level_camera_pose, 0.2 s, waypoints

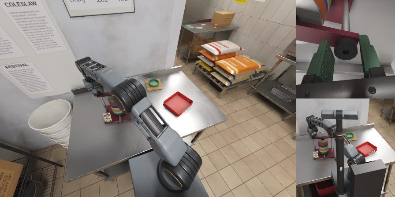R -316 490 493, 0 100 0, -83 0 -56, 39. Base. Head -18 48. Camera 747, 0 75 67, 100 0 0
R421623373500600500417500444039 B500500500 E500500

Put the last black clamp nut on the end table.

R421623373500600500417500445046
